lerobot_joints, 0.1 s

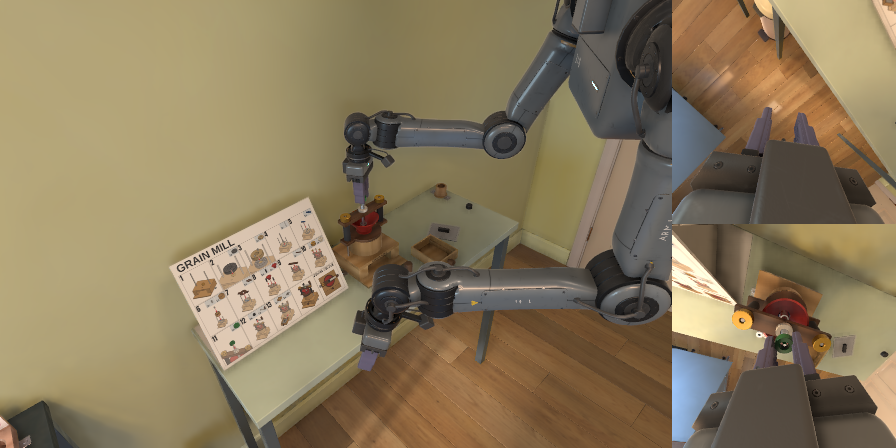R joints 19 -2 -1 79 -10 -98 18, 539 -207 246, 0 0 -100, -11 -99 0, 25. L joints -8 -1 3 97 3 -74 -3, 435 270 167, 26 2 -97, 6 -100 0, 34. Torso joints 705. Base. Camera 300 790 908, 25 -77 -59, -96 -25 -9
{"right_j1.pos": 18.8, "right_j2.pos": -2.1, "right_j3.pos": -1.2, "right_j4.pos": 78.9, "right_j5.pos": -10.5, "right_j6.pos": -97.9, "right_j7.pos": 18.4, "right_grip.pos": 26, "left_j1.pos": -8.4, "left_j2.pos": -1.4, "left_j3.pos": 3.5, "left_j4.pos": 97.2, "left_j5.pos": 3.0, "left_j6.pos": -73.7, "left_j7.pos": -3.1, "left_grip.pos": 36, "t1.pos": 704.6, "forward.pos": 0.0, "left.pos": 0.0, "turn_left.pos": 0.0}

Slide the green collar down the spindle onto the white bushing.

{"right_j1.pos": 18.8, "right_j2.pos": -1.9, "right_j3.pos": -1.4, "right_j4.pos": 78.1, "right_j5.pos": -10.4, "right_j6.pos": -97.0, "right_j7.pos": 18.5, "right_grip.pos": 15, "left_j1.pos": -8.4, "left_j2.pos": -1.4, "left_j3.pos": 3.5, "left_j4.pos": 97.2, "left_j5.pos": 3.0, "left_j6.pos": -73.7, "left_j7.pos": -3.1, "left_grip.pos": 36, "t1.pos": 704.6, "forward.pos": -0.1, "left.pos": 0.0, "turn_left.pos": 0.0}
